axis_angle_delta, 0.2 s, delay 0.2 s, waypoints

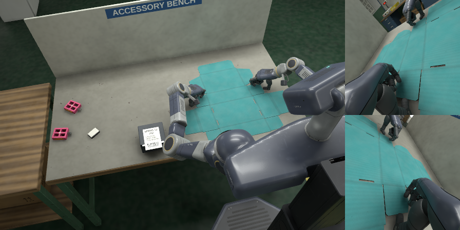R 632 -176 2, 7 11 -99, 54 83 13, 24, tips 15 19 108, 16 73 108, 6 44 74, -10 40 66, -21 39 59. L 631 169 2, 7 -11 -99, -55 83 -13, 24, tips 15 -19 108, 17 -73 108, 6 -43 74, -10 -40 66, -22 -39 59. Base. Camera -312 444 1172, 60 -8 -79, -22 -97 -6

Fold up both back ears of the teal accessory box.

right position: 0.0 0.7 1.4; rotation: 0.61 -0.21 0.76 0.7; gripper: 2.2; thumb: 0.3 0.2 -0.1; index: 0.0 0.0 0.0; middle: 0.0 0.0 0.0; ring: 0.0 0.0 0.0; little: 0.0 0.0 0.0
left position: -0.1 -0.6 1.5; rotation: -0.91 -0.41 0.03 0.4; gripper: 2.2; thumb: 0.2 -0.2 -0.1; index: 0.0 0.0 0.0; middle: 0.0 0.0 0.0; ring: 0.0 0.0 0.0; little: 0.0 0.0 0.0
base: 0.0 0.0 0.0
